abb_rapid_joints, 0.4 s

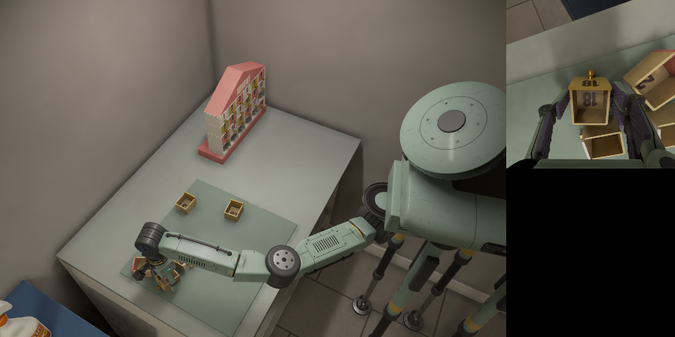R joints -50 97 83 50 -91 -100 121, 835 290 33, 0 0 -100, 86 -52 0, 64. Torso joints 556. Base. Camera 406 774 1255, 18 -62 -76, -97 -26 -1
MoveAbsJ [-50.4,96.6,83.3,49.6,-90.8,-99.5,121.5], vmax, fine, tool0;
g_MoveTo 64.1;
Set_torso [555.6];
Set_base [0.0,0.0,0.0];

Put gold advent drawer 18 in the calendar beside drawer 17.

MoveAbsJ [-50.4,96.6,83.3,49.7,-90.8,-99.5,121.4], vmax, fine, tool0;
g_MoveTo 40.1;
Set_base [-0.1,0.0,0.0];
